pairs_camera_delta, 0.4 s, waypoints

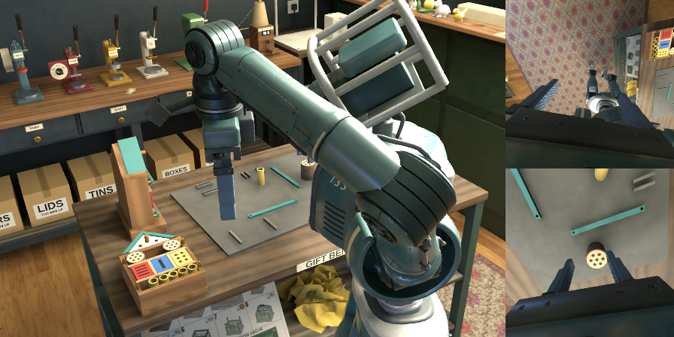R 175 -44 1809, 3 89 45, -43 -40 81, 59. L -38 29 789, 5 88 48, -7 -47 88, 110. Base. Camera 935, -5 -88 -48

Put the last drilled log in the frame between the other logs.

R: position x=+12 y=-8 z=+15 rotation rx=+0.4 ry=-1.0 rz=-1.0 | L: position x=+0 y=+0 z=+0
